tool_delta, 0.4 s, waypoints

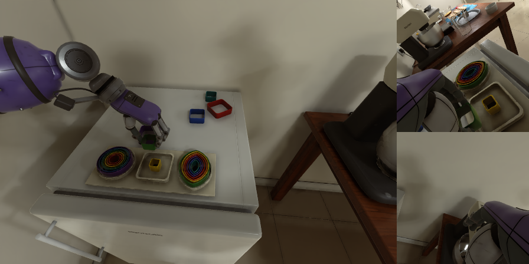R 340 -25 159, 0 100 0, 44 0 90, 96, tips 15 -12 123, 21 106 124, 4 106 125, -13 107 122. L -132 329 301, 0 100 1, -99 -1 11, 32, tips 15 -23 124, 24 -70 126, 6 -70 125, -10 -42 56. Base. Head 26 45. Camera 401, 0 70 71, 100 0 0

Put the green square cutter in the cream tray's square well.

R500500500 L543480506500501502485t501491498i499503498m500503500r500500500 B500500500 E501500
